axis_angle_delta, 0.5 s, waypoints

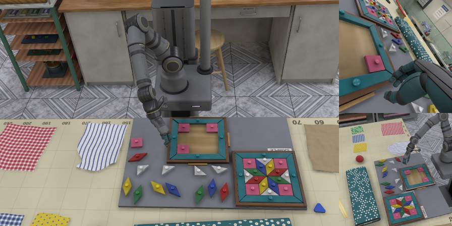R 455 -17 74, 1 0 -100, 85 53 1, 19, tips 12 24 105, 20 55 106, 5 55 105. Base. Camera 1477 152 1270, -70 -9 -71, -6 100 -7

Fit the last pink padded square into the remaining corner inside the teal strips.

position: -2.6 -12.6 -0.8; rotation: 0.01 0.01 -1.00 14.7; gripper: 1.9; thumb: 0.0 0.0 0.0; index: 0.0 0.0 0.0; middle: 0.0 0.0 0.0
base: 0.0 0.0 0.0
